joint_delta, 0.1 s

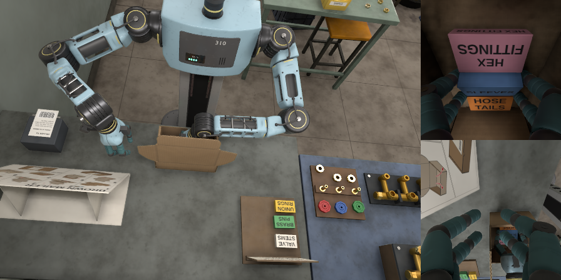R joints 61 63 -49 113 91 -102 -134, 432 -252 184, -2 18 -98, -100 0 2, 26, tips 18 -21 131, 19 21 131, -19 21 131, -19 -21 131. L joints 65 21 -89 108 66 -73 -93, 357 -57 23, 0 -29 -96, 100 1 0, 69, tips 19 42 131, 19 -43 131, -19 -44 131, -19 42 131. Torso joints 694. Base. Camera 832 -50 1062, -45 9 -89, -4 99 12

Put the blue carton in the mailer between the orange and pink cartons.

R500500500500500500500501t500500500i500501499m500501500r500500500 L500501499501497501501505t500503500i500497500m500497500r500503500 B500500500
